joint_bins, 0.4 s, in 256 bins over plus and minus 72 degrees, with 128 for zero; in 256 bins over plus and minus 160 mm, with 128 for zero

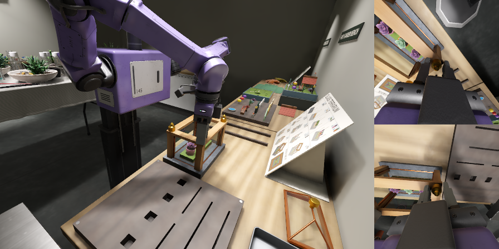R joints 141 21 36 102 -23 -72 47, 492 -134 127, 0 0 -100, 29 -96 0, 34. L joints 118 35 75 123 -41 -95 -30, 367 63 128, 0 0 -100, -62 78 0, 34. Torso joints 747. Base. Camera 689 -560 392, -47 77 -43, 84 54 7

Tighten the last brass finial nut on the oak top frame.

114 141 147 128 114 112 55 92 147 121 110 128 135 146 205 92 128 128 128 128
